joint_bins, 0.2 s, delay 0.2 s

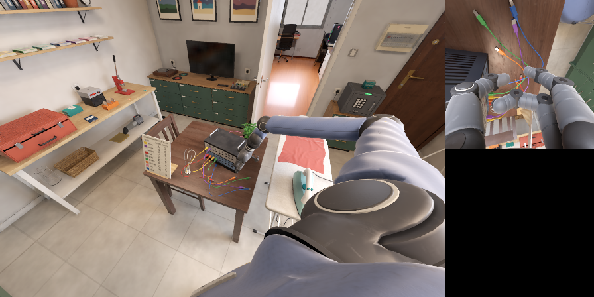R joints 40 75 -60 106 -57 -3 -8, 631 -481 935, 17 33 -93, -52 83 20, 3, tips 0 -30 170, 15 17 178, -15 -25 119. Torso joints 915. Base. Camera 124 -55 1735, 61 -39 -69, -54 -84 0

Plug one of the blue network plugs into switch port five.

137 116 110 111 112 125 134 4 128 128 128 128 128 128 128 128 128 129 128 128 128
